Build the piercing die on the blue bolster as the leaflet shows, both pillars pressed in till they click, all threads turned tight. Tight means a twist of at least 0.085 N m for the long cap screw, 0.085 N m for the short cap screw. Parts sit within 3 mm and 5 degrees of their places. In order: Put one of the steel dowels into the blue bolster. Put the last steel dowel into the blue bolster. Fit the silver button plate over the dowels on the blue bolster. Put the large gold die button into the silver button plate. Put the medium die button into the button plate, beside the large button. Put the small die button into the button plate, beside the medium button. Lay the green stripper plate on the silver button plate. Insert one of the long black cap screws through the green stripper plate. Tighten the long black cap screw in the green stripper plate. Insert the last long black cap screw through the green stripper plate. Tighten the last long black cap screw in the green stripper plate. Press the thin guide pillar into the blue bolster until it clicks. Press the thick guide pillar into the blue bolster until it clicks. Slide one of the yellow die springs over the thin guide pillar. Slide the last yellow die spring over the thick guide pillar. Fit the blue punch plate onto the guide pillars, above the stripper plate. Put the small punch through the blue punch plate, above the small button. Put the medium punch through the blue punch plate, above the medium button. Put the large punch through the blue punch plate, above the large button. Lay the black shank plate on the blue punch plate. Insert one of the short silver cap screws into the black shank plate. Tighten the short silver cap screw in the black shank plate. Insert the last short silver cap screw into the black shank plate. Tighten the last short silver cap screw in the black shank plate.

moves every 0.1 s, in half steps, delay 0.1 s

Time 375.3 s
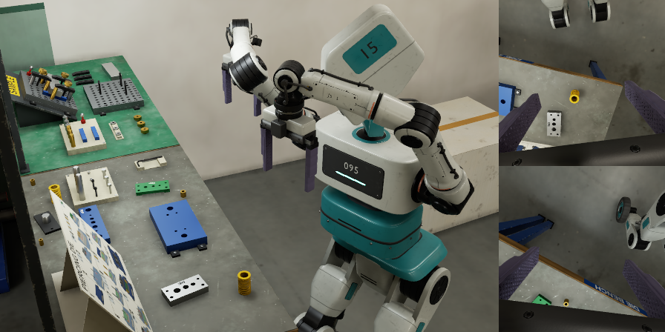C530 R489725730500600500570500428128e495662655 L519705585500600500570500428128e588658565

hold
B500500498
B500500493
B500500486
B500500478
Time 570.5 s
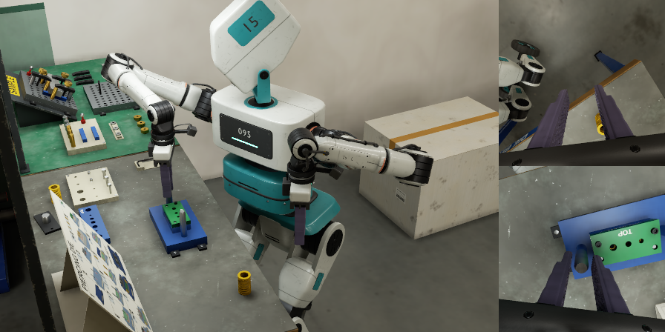C530 R432761660500600500499500400030e392686723 L526744578500600500489500401039e596701592

hold
hold
R500488500 L479508497500498500518
R500472500 L457516493
R497462499 L433524490500496500500
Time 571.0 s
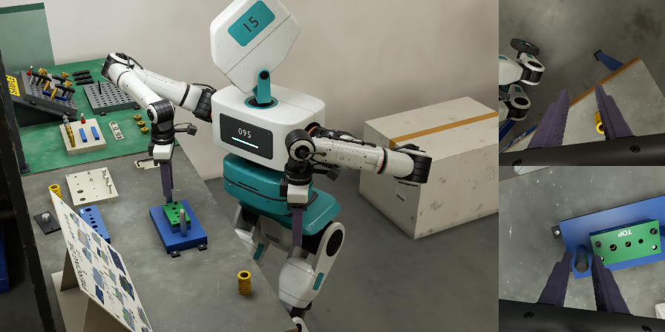C530 R432759660500600500499500400030e392685723 L523745578500600500490500401039e595701591

R496456501500500500510 L416530487500494500500
R482444510 L408534485500492500500
R465434519e504490541 L408536485499492503500
R438444533e497506560 L413542486499494503500
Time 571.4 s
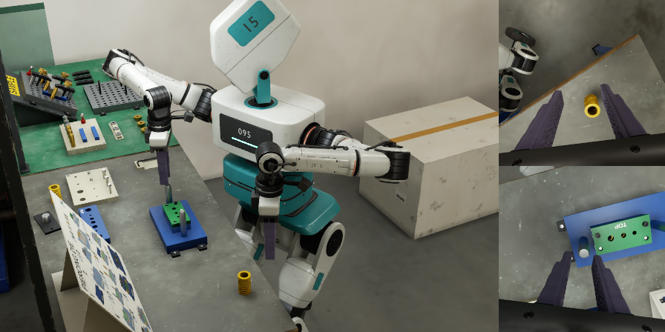C530 R430748662500600500499500400040e393683726 L505752575501600500494500400057e581695586

R417464544e489524570 L422548488498494501500e429492485
R407480551e488536571 L446548491e452498489
R403484553e492538566 L471540496499498503500
R404486551e494538559 L491522497499498503500
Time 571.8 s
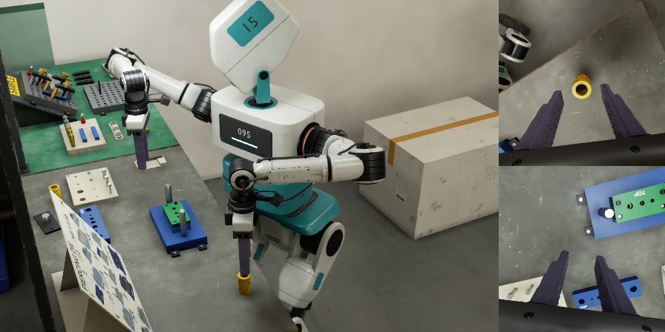C530 R412741671500600499499499400040e391687740 L491762573501600500497500400057e566693582

R404488551e498534550
R402488552e500530543 L499500498
R402488552e501528538 L500500500
R402488552e501526530
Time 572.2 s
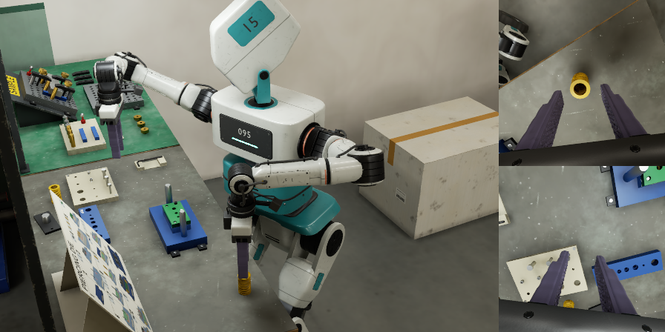C530 R391738683501600499499499400040e391695752 L490764573500600500498500400057e565694582

R402488552e503516522
R401488550
R404488548
R423490540e503498505
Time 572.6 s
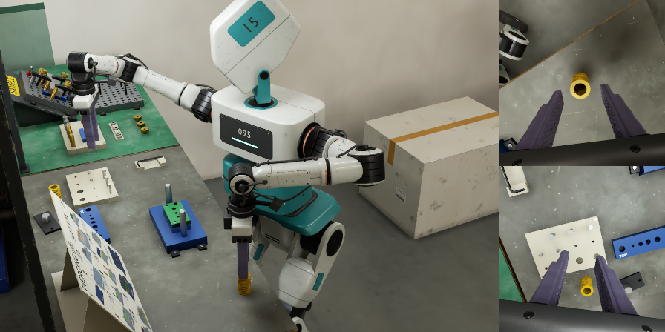C530 R370735694501600499499499400040e391700758 L490764573500600500498500400057e565694582

R447492529e504490502
R470496513
hold
R497500499
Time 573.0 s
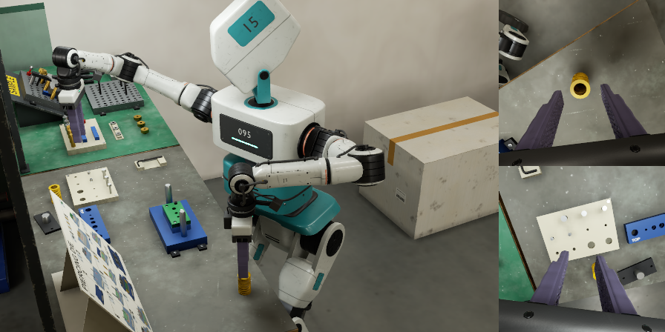C530 R360734699500600500499500400040e392699759 L490764573500600500498500400057e565694582

hold
hold
hold
L499520503
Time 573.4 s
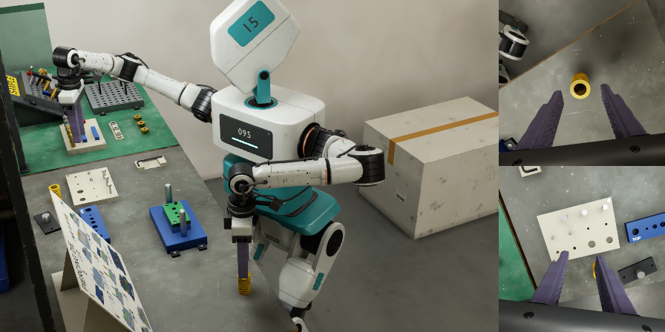C530 R360734699500600500499500400040e391699759 L490764573500600500498500400057e565694582

L501538504
L501544504
L501538502
L500522500
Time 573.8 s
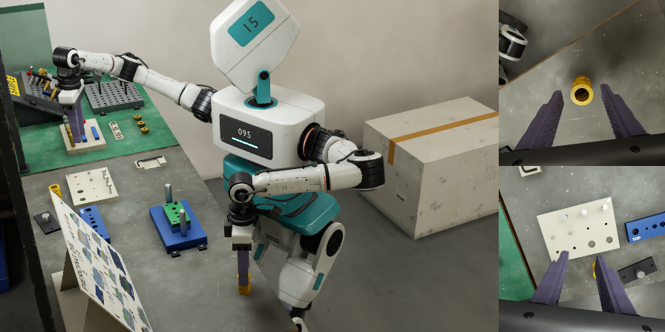C530 R360734699500600500499500400040e391699759 L490771573500600500498500400057e565697581

hold
L500500500
L500500500500500500460
L500500500500500500460
L500500500500500500460
